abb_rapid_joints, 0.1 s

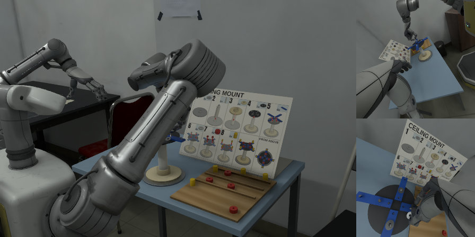R joints 133 48 -100 110 111 -74 96, 559 -11 193, -26 7 -96, 93 -23 -27, 3, tips 18 38 122, 18 66 124, 7 49 68, -11 47 60. L joints 81 99 -47 95 136 -91 -39, 509 448 235, 0 0 -100, -36 93 0, 104, tips 6 35 118, 25 -136 118, 7 -137 118, -12 -138 114. Torso joints 474. Base. Camera -252 -830 611, 68 66 -31, 68 -73 -5
T_ROB_R: MoveAbsJ [133.3,47.6,-99.6,109.9,111.1,-74.0,96.0], vmax, fine, tool0;
T_ROB_R: g_MoveTo 2.9;
T_ROB_R: Set_thumb [17.6,38.3,122.3];
T_ROB_R: Set_index [18.3,65.9,124.0];
T_ROB_R: Set_middle [6.9,48.8,67.6];
T_ROB_R: Set_ring [-10.9,46.5,60.4];
T_ROB_L: MoveAbsJ [81.0,98.8,-47.2,94.7,136.4,-90.6,-39.1], vmax, fine, tool0;
T_ROB_L: g_MoveTo 103.7;
T_ROB_L: Set_thumb [6.1,35.2,117.5];
T_ROB_L: Set_index [24.5,-136.1,117.9];
T_ROB_L: Set_middle [6.7,-136.8,118.3];
T_ROB_L: Set_ring [-11.6,-137.6,114.0];
Set_torso [473.8];
Set_base [0.0,0.0,0.0];

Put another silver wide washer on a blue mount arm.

T_ROB_R: MoveAbsJ [133.4,47.5,-100.0,110.8,110.3,-73.4,96.9], vmax, fine, tool0;
T_ROB_R: g_MoveTo 0.0;
T_ROB_R: Set_thumb [16.7,44.4,119.9];
T_ROB_R: Set_index [19.3,59.4,121.3];
T_ROB_R: Set_middle [6.9,48.9,67.7];
T_ROB_R: Set_ring [-10.8,46.6,60.4];
T_ROB_L: Set_thumb [5.8,35.1,117.5];
T_ROB_L: Set_middle [6.6,-136.9,118.2];
T_ROB_L: Set_ring [-11.6,-137.6,114.1];
